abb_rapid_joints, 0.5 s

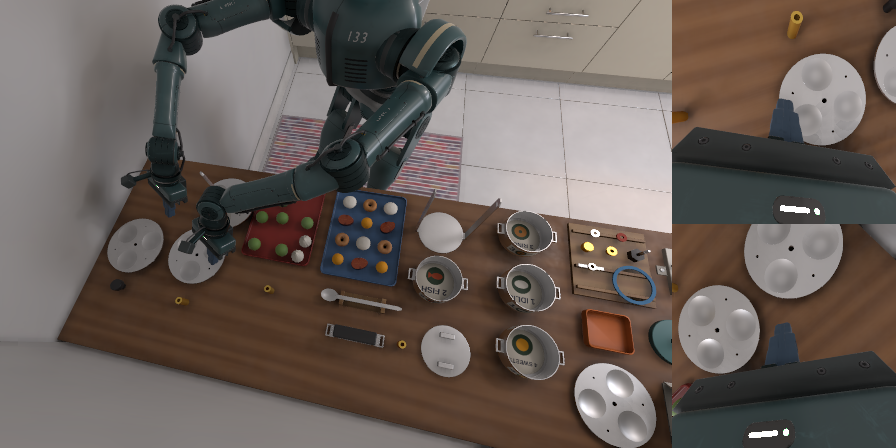R joints 96 19 -118 62 -97 48 52, 689 -151 65, 51 0 -86, -1 -100 0, 0. L joints 91 6 -109 50 -101 55 53, 691 55 65, 50 0 -87, 0 -100 0, 0. Torso joints 342. Base. Camera 596 476 833, -24 -29 -93, -68 73 -6
T_ROB_R: MoveAbsJ [96.2,18.8,-118.2,61.8,-96.7,48.0,52.1], vmax, fine, tool0;
T_ROB_R: g_MoveTo 0.0;
T_ROB_L: MoveAbsJ [90.6,5.5,-109.2,50.2,-101.2,55.4,53.3], vmax, fine, tool0;
T_ROB_L: g_MoveTo 0.0;
Set_torso [342.3];
Set_base [0.0,0.0,0.0];

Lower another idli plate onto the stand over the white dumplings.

T_ROB_R: MoveAbsJ [96.4,19.1,-118.3,62.4,-96.9,48.0,52.6], vmax, fine, tool0;
T_ROB_L: MoveAbsJ [90.8,5.8,-109.3,50.9,-101.5,55.4,53.9], vmax, fine, tool0;
Set_base [26.7,14.7,0.4];
